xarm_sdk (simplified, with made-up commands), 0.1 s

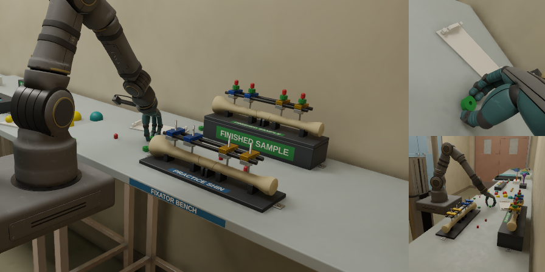R 474 88 19, 0 0 -100, 97 23 0, 27, tips 13 20 104, 20 59 105, 6 59 105. Base. Camera -392 -775 423, 76 57 -31, 62 -78 7
arm.set_servo_cartesian([473.5, 87.9, 18.5, 180.0, -0.1, 103.4])
arm.set_gripper_position(280)
arm.move_thumb(12.7, 19.8, 104.3)
arm.move_index(20.1, 58.7, 105.3)
arm.move_middle(5.7, 59.2, 105.3)
base.move(0.0, 0.0, 0.0)

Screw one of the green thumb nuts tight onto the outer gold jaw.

arm.set_servo_cartesian([473.7, 88.3, 14.5, 179.9, -0.1, 103.5])
arm.set_gripper_position(198)
arm.move_thumb(12.7, 23.7, 104.3)
arm.move_index(20.1, 53.8, 105.3)
arm.move_middle(5.7, 54.2, 105.3)
base.move(0.0, 0.2, 0.0)
